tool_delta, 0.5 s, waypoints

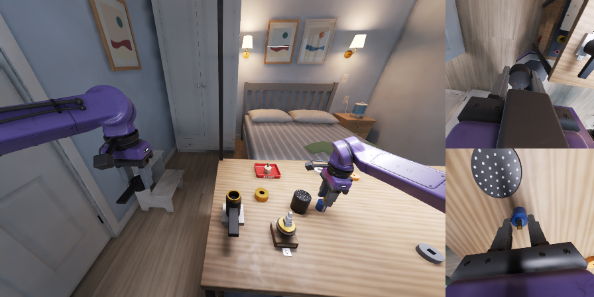R 388 444 395, 0 100 0, 17 0 99, 34. L -235 291 317, 0 100 0, 100 0 -6, 41. Base. Camera 502, 0 50 87, 100 0 0

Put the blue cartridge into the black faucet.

R500500494500500500466 L500500500500500500490 B500500500
